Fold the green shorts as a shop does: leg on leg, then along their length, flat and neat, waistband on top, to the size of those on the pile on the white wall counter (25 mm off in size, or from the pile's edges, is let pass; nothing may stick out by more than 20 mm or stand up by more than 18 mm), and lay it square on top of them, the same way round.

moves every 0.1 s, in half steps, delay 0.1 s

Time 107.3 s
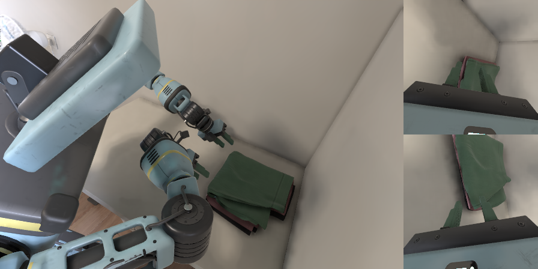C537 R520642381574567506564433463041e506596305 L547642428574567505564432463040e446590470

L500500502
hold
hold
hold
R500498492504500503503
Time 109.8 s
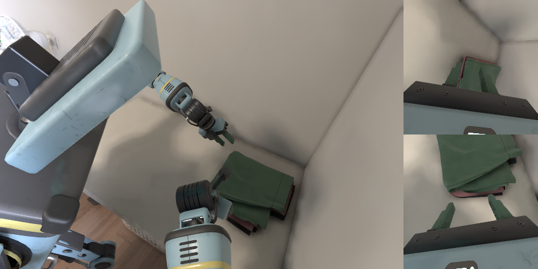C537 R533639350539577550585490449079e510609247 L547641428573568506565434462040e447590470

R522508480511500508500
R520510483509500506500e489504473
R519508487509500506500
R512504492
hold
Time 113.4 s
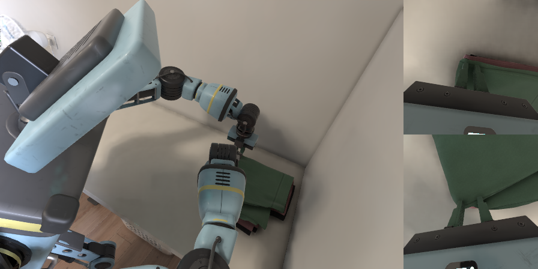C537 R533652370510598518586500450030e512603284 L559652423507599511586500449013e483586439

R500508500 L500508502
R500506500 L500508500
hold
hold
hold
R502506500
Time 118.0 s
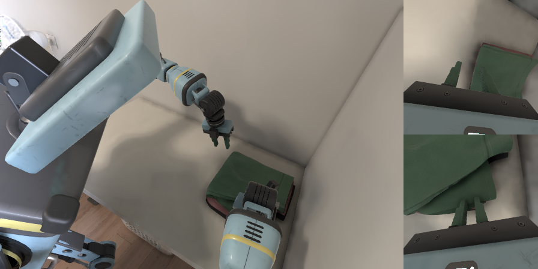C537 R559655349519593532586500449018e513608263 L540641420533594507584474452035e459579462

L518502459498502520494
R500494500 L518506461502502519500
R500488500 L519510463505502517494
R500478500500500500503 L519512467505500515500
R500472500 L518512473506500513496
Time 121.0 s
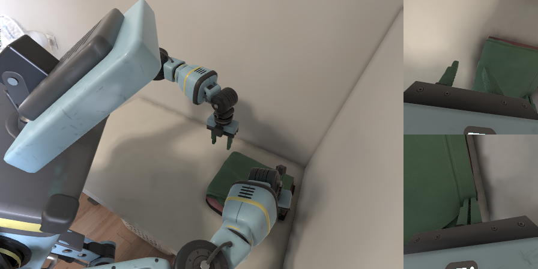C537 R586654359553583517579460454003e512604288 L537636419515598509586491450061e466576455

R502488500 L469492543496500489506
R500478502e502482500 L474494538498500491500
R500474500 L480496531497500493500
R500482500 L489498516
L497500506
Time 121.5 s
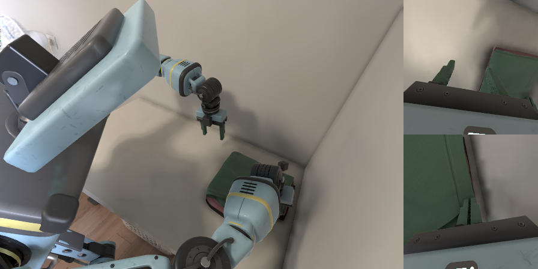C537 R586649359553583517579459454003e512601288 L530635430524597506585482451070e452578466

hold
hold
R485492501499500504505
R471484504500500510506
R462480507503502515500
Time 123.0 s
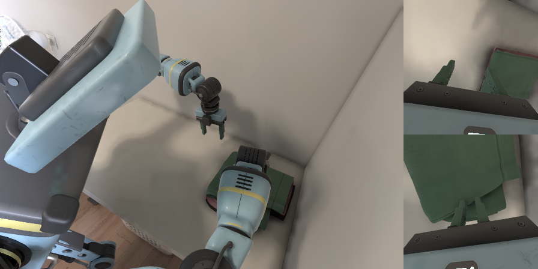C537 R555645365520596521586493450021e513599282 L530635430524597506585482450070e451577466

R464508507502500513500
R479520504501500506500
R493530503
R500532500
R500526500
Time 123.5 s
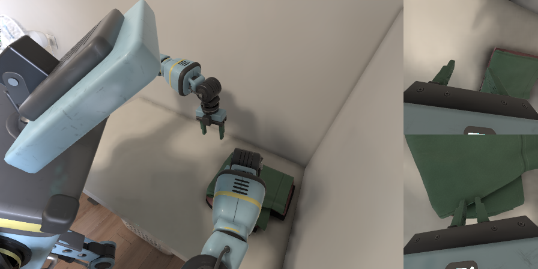C537 R549650366513597522586500450021e513603282 L530635430524597506585482450070e451577466

R500518500
R500514500
R500510500
R500506500
hold
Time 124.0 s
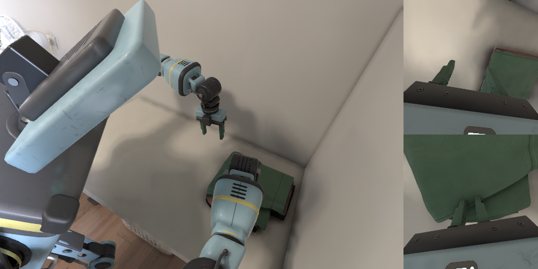C537 R549654366513597522586500450021e513606282 L530635430524597506585482450070e451577466

hold
R500496498
R500488498
R502478500
R499472504
R491472517
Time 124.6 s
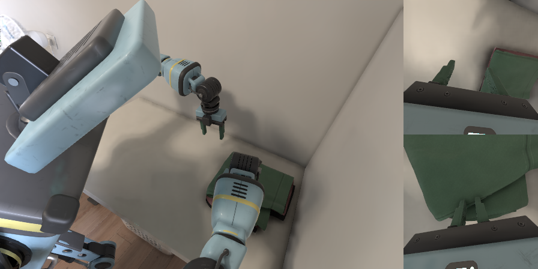C537 R549651366513597522586500450021e513605282 L530635430524597506585482450070e451577466

R482476529500500500497
R476480540e495480534
R472484548
R471492553
R473498554500500500496
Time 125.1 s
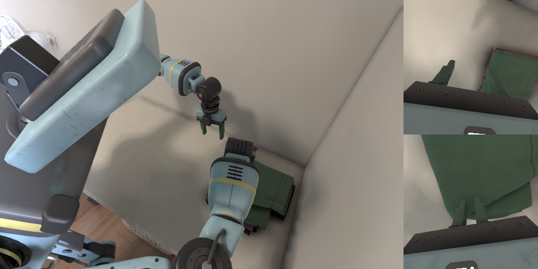C537 R544645374513597522586500450018e512600289 L530635430524597506585482451070e451577466

R476504548
R482510541
R489520524
R497526507
R500528498
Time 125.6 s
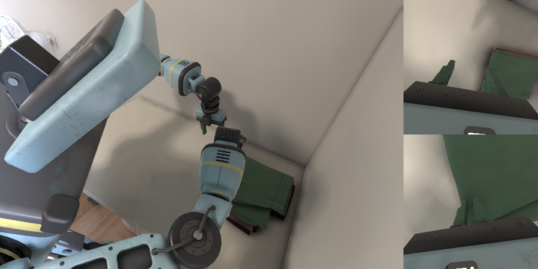C537 R538647386513597522586500450014e508601300 L530635430524597506585482451070e451577466

R500526498
R500520500
R500514500
R500508500
R500506500
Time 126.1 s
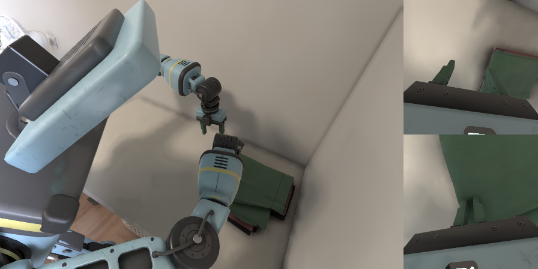C537 R538653386513597522586500450014e508604299 L530635430524597506585482450070e451577466

hold
hold
R502496500
R502488500
R500480500
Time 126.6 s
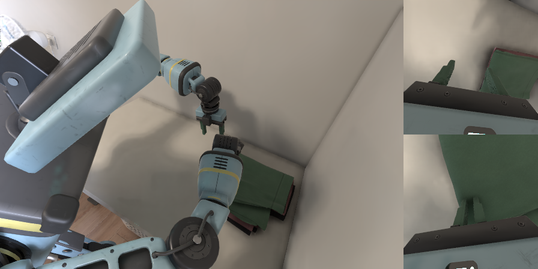C537 R538653386513597522586500450014e508604299 L530635430524597506585482451070e451577466

R500474500
R500482500
R500494500
hold
hold
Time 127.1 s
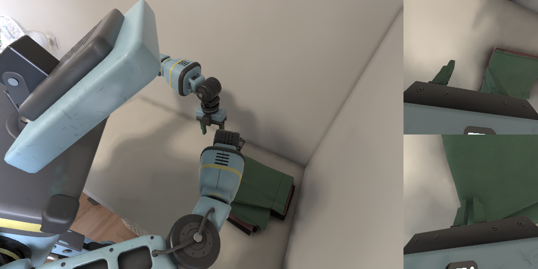C537 R538649386513597522586500450014e508602300 L530635430524597506585482451070e451577466

R497488493502500498508e507490485
R496476487505500497518e512486472
R496470481507500497500
R494470478509500498511
R492476476509500496500
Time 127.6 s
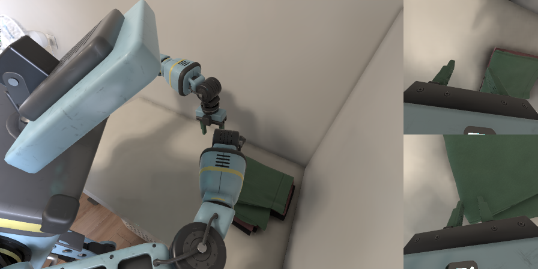C537 R537644383515595526586500450039e510600294 L530635430524597506585482450070e451577466

R491484472509500496509
R492492468509500494500
R492498466511500494509
R491500464511500494500
R492500460511500494510
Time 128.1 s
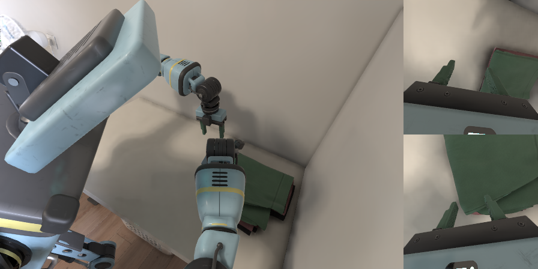C537 R535641374521591535586500449061e513602280 L530635430524597506585482450070e451577466

R494500460514500492500
R492500458513500494509e499510435
R492500458511500494500
R494498458512500492509
R492502458511500494500 L500502500
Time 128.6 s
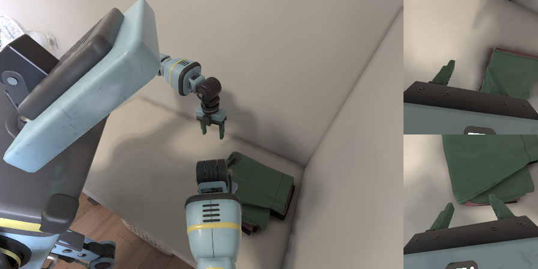C537 R533640363527585546586500449087e513606263 L530635430524597506585482450070e451577466

R494500458509500494506
R496500460509500496500
R495500464509498496505
R496500467507498495500
R495502473507500497500
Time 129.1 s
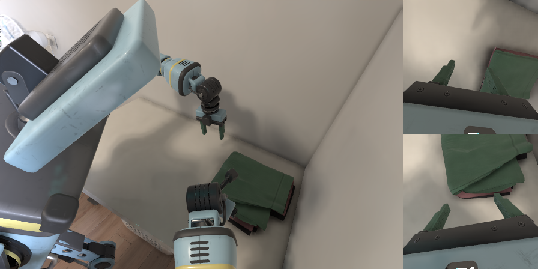C537 R532640352531578554587500450100e510610247 L530635430524597506585482451070e451577466

R497502483
hold
hold
hold
R498494498 L490496500502500502504
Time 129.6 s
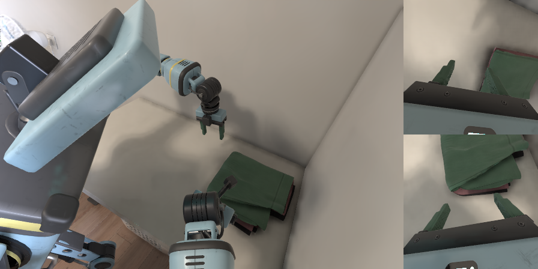C537 R531641349532577555586500450100e508611242 L530635430524597506585482451070e451577466

R495488495498500500503 L477492502502500502509
R493484493 L469490504502500502500
R491482492498500502500 L464490505503500505505
R492480490 L462490505503500507500
R492478490498500502500 L460488504503500507506
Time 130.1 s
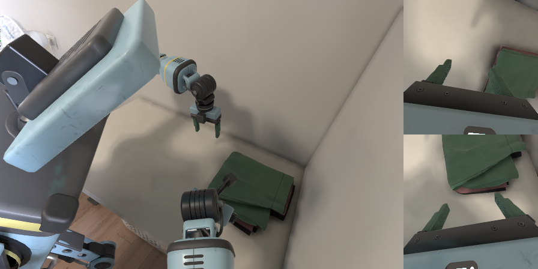C537 R530637347532578554586500450103e508609241 L523632430521598508585486450084e447577468

R490478490498500502500 L456486504503500507500
R490476490496500501504 L455486503505500507507
R490476490495500503500 L454486505505500507500
R490478490e502476498 L456486506503500507505
R490478490498500502500 L456488504503500507500
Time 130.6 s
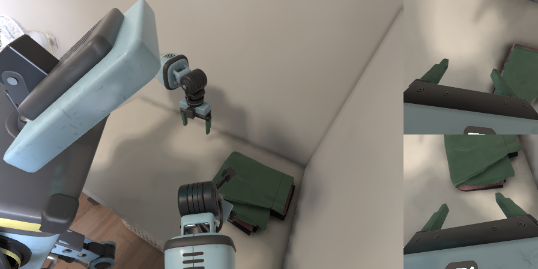C537 R527630344530580552586500450107e509605240 L510629432515598511586493450102e441577470

R490478490498500502500 L456486504503500505505e476496506
R492478490498500502500 L460486504503500505500
R492482490498500502503 L465490503503500507503
R493484493498500502500 L469492502
R495488495498500502500 L475492503502500502500
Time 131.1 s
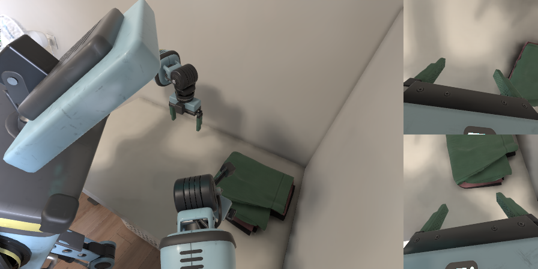C537 R525625342529581550586500449110e509600239 L500626433510598514586498449110e434577472

R496494497 L487496502502500502500
hold
L500500500
hold
hold
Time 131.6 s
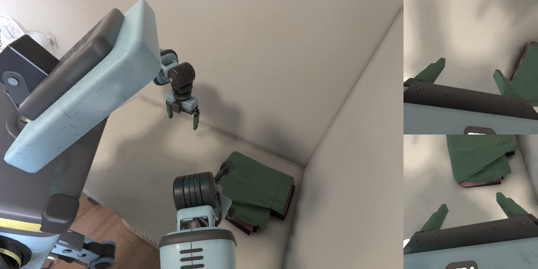C537 R524623341529582550586500449110e509599239 L497625433509598515586500449110e432578473

hold
hold
hold
hold
hold
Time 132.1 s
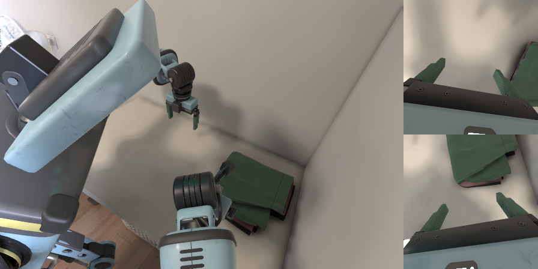C537 R524623341529582550586500449110e509599239 L497625433509598515586500449110e432578473

hold
hold
hold
hold
hold
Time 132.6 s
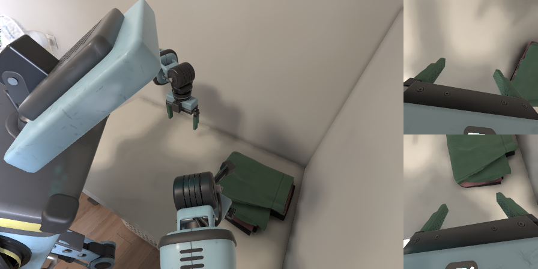C537 R524623341529582550586500449110e509599239 L497625433509598515586500449110e432578473

done
